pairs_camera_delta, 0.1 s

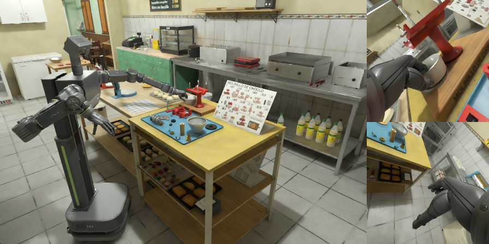R -394 55 1202, 3 91 42, 100 -2 -3, 81, tips 13 -10 103, 18 89 104, 3 90 105, -11 90 102, -24 88 86. L 18 -187 2072, 45 79 43, -87 50 0, 0, tips 13 -33 104, 21 -42 105, 4 -45 106, -9 -36 47, -18 -35 42. Base. Camera 765, -3 -91 -42

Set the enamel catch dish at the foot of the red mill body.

R: rotation rx=+0.0 ry=+0.0 rz=+0.0 | L: position x=+0 y=+6 z=+3 rotation rx=+0.0 ry=+0.0 rz=-0.1 grip=+1 thumb thumb_x=+3 thumb_y=-23 thumb_z=-11 index index_x=-5 index_y=+12 index_z=-6 middle middle_x=+0 middle_y=+12 middle_z=-6 ring ring_x=+0 ring_y=+0 ring_z=+0 little little_x=+0 little_y=+0 little_z=+0 | base forward=+0 left=+0 turn_left=+0.0
